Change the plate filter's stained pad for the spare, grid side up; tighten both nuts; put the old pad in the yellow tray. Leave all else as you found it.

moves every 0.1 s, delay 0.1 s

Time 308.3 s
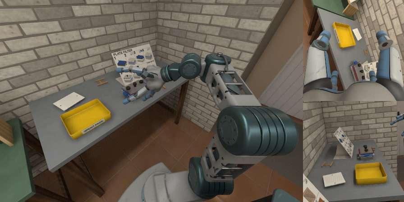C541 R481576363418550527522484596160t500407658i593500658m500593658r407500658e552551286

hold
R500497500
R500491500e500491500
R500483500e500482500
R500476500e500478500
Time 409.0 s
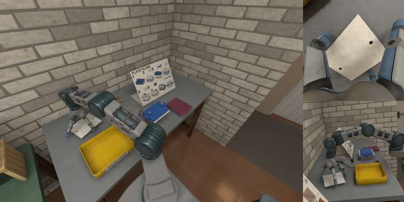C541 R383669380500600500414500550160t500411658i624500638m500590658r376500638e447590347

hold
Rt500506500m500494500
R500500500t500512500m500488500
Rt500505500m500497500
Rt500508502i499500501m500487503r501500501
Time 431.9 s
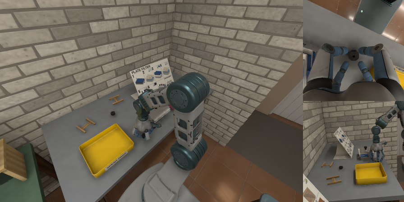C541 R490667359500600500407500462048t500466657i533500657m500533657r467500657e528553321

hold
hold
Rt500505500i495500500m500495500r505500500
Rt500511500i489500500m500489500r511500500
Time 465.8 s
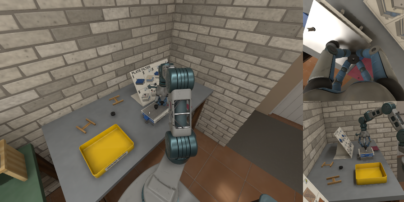C541 R521651418500600499586500551028t500476655i523500656m500524656r476500656e528561351

R501499501501557500500
R500499501500554500500
R500499500500550500500
R500499500500544500500
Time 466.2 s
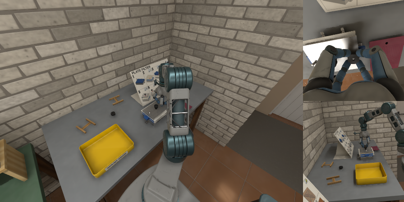C541 R521651418500600499596500472028t500476655i524500656m500524656r476500656e526560351

R500499500500539500500e499499500
R500499500500532500500
R500499500501525500500
R500499500501515500500
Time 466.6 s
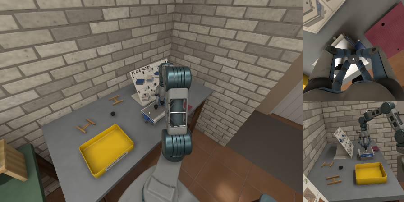C541 R521651418500600499570500429029t500476655i524500656m500524656r476500656e525560351

hold
hold
hold
Rt500522488i464501476m500461474r538501474
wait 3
R500498500t500512495i480501490m500479489r521501489
Rt500501500i499500500m500501500r499500500
Rt500498500i502500500m500502500r498500500
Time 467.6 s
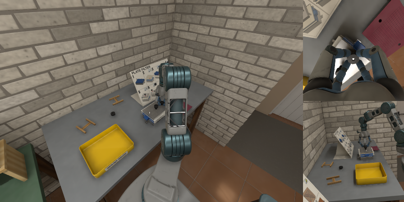C541 R521651418500600500565500424029t500476655i523500656m500525656r475500656e525559350

Rt500496500i504500500m500504500r496500500
R500499499i504500500m500503500
Rt500497500i503500500
Rt500497500i504500500m500503500r497500500
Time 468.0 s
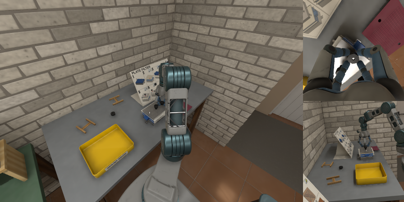C541 R521650418500600500564500423037t500472656i528500656m500529657r471500656e525559350

Rt500496501i504500500m500503500r497500500
Ri504500501m500503501r497500501
Rt500497502r497500501
hold
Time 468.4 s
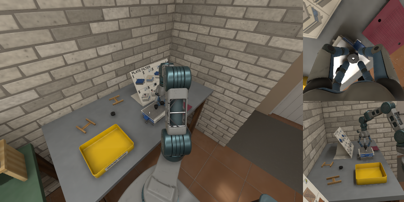C541 R521650418500600500564500423045t500468657i532500657m500532657r469500657e525559350

Rm500501500r497500501
hold
Rr497500501
R499498500r496500501
R499491500
R497482500500497500500
R486476504500483500500r499500500
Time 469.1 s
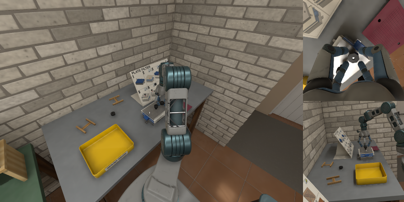C541 R521649418500600500564500423047t500467658i533500657m500533657r466500658e525559350

R472476509500469500500i501500500r501500500
R458484513499462499500
R450493515499461499500
R446498512500462500500
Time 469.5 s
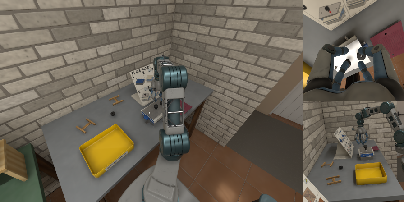C541 R510640421500600500588500453047t500467658i533500657m500533657r466500658e520559351

R445500506500462500500e477509511
R445500499500462500500e477508507
R445500495500463501500
R444500492500463501500
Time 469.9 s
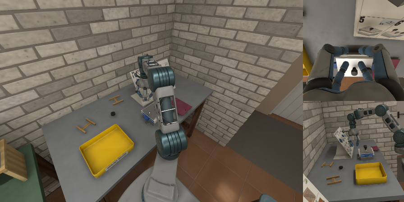C541 R487639424501600499600499508047t500467658i533500657m500533657r466500658e509563356

R445500488501463500500
R447500486501464500500
R447500485500464501500
R447501485499463500500
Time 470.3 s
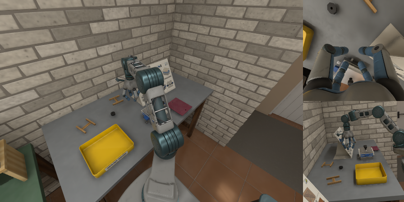C541 R463639419500600500581499559047t500467658i533500657m500533657r466500658e497565356

R447503485500462500500
R447508485500460500500
R450515486500457500500e472516502
R457526488500455501500
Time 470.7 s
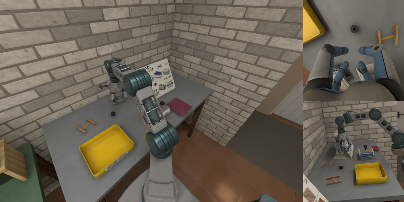C541 R440641412501600500535500594047t500467658i533500657m500533657r466500658e484568356

R467534491500455501500
R480533494500464501500
R491528497500475500500
R499516500500487500500
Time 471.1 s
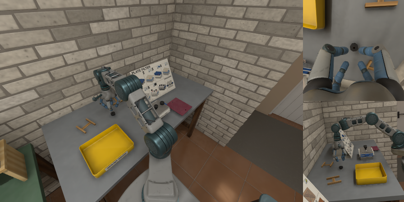C541 R426654408500600499474501596047t500467658i533500657m500533657r466500658e476575358

hold
R500500500501500501500
hold
hold
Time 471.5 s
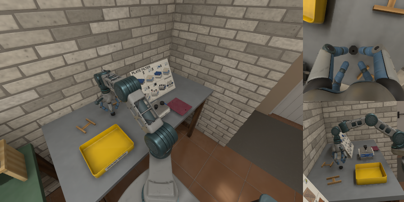C541 R425658408500600500462500593047t500467658i533500657m500533657r466500658e475577358

hold
hold
R501510499
R501520499500501500500
R500522500
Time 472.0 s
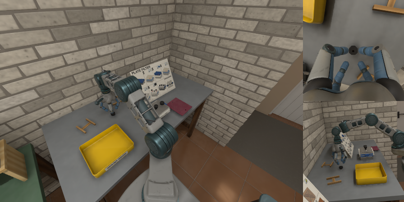C541 R425659408500600500463500593047t500467658i533500657m500533657r466500658e475577358

R500518500
R501515499
R501514500
R500509500
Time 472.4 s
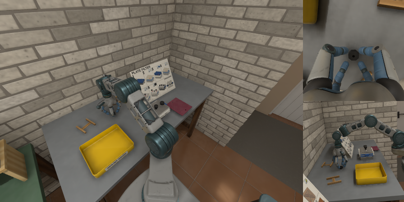C541 R425668407500600500464500593047t500467658i533500657m500533657r466500658e474579359

hold
hold
Rt500506500i494500500m500494500r507500500
Rt500512500i488500500m500488500r512500500
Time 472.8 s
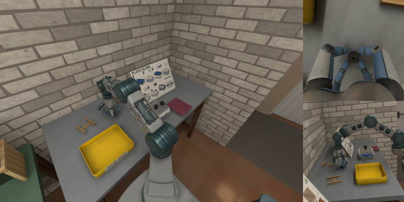C541 R425670407500600500464500593047t500467658i533500657m500533657r466500658e474580360

Rt500506500i494500500m500494500r506500500
Rt500508497i488500496m500488496r512500495
Rt500516491i476500487m500475487r525500487
Rt500525485i464500477m500463476r537500477
